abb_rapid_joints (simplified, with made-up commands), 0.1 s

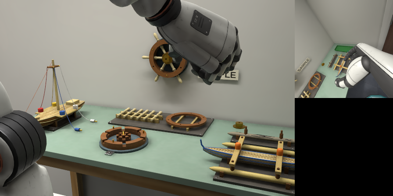R joints 82 -31 129 31 67 -15, 322 -328 326, 75 25 -61, 15 -96 -22, 58, tips 21 11 177, 21 118 178, 9 62 105, -14 57 94, -30 56 85. Torso joints 363. Base. Camera -350 -477 436, 89 38 -27, 38 -92 -3
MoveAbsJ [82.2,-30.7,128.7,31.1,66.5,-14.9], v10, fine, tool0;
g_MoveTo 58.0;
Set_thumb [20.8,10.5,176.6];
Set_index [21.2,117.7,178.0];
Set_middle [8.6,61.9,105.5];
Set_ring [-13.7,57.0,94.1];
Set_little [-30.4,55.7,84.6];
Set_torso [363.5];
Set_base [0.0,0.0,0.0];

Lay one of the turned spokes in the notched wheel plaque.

MoveAbsJ [77.3,-23.5,121.7,27.1,62.5,-5.3], v300, fine, tool0;
g_MoveTo 43.1;
Set_thumb [20.8,21.5,176.6];
Set_index [21.2,105.7,178.0];
Set_middle [8.5,61.6,106.1];
Set_ring [-13.7,57.1,94.0];
Set_little [-29.9,55.9,84.5];
